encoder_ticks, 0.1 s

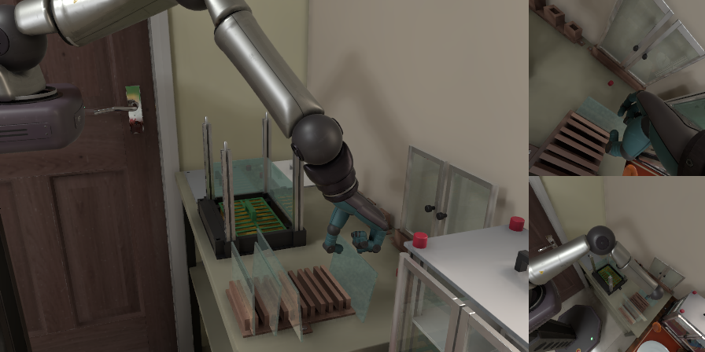R joints 18 74 -32 69 -99 -40 93, 592 -316 92, -17 0 -99, 99 0 -17, 17, tips 17 24 106, 17 67 107, 6 44 74, -10 40 66, -21 39 60. Torso joints 838. Base. Camera 245 -941 506, 27 90 -35, 96 -29 -1
2254,2892,1683,2833,919,1594,3107,17,17,24,106,17,67,107,6,44,74,-10,40,66,-21,39,60,838,0,0,2048

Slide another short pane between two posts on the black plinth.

2258,2879,1688,2866,930,1597,3075,18,17,24,106,16,69,109,6,44,74,-10,40,66,-21,39,60,838,0,0,2048
